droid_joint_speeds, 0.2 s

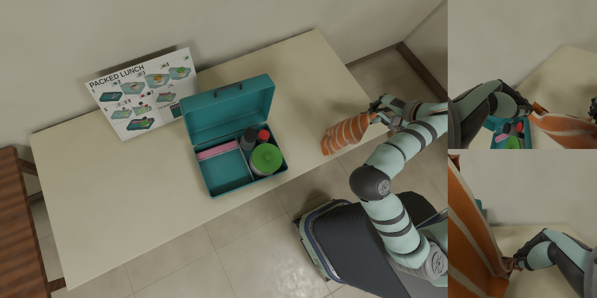R joints 62 55 -55 120 33 -51 130, 552 -30 918, 19 80 -58, 98 -13 15, 0, tips 12 33 105, 18 41 105, 4 41 106. L joints 124 50 -75 104 114 -119 130, 538 56 1111, 13 5 -99, -97 -20 -13, 0, tips 12 -38 105, 19 -41 105, 4 -38 105. Torso joints 172. Base. Camera 434 729 1823, 27 -18 -95, -44 -90 5

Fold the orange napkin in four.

[0.53, 0.45, -0.26, 0.10, 0.75, 0.16, -0.60, 1.00, 0.000, 0.000, 0.000, 0.000, 0.000, 0.000, 0.000, 0.000, 0.000, -0.22, 0.24, 0.29, 0.19, -0.09, 0.20, -0.58, 1.00, 0.000, 0.000, 0.000, 0.000, 0.000, 0.000, 0.000, 0.000, 0.000, 0.000, 0.000, 0.000, 0.00]
